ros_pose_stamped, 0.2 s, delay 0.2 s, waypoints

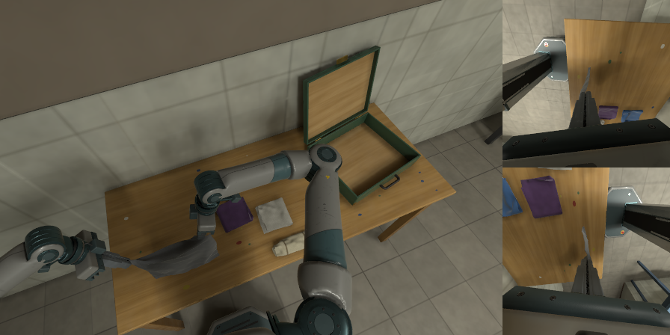R 444 -40 312, -7 31 -95, -97 19 13, 2. L 443 209 312, -6 -31 -95, 97 19 -13, 2. Base. Camera 102 -125 1168, 52 -16 -84, -36 -93 -4
right_pose: {position: {x: 0.4438, y: -0.0399, z: 0.3122}, orientation: {x: -0.622, y: 0.766, z: 0.143, w: 0.073}}
right_gripper: {position: 0.0024}
left_pose: {position: {x: 0.4429, y: 0.2088, z: 0.3122}, orientation: {x: 0.620, y: 0.768, z: -0.142, w: 0.073}}
left_gripper: {position: 0.0018}
base: {forward: 0.0000, left: 0.0000, turn_left: 0.000}

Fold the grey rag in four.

right_pose: {position: {x: 0.4366, y: -0.0396, z: 0.3034}, orientation: {x: -0.623, y: 0.766, z: 0.145, w: 0.070}}
right_gripper: {position: 0.0028}
left_pose: {position: {x: 0.4352, y: 0.2089, z: 0.3033}, orientation: {x: 0.620, y: 0.768, z: -0.146, w: 0.068}}
left_gripper: {position: 0.0030}
base: {forward: -0.0001, left: 0.0007, turn_left: 0.000}
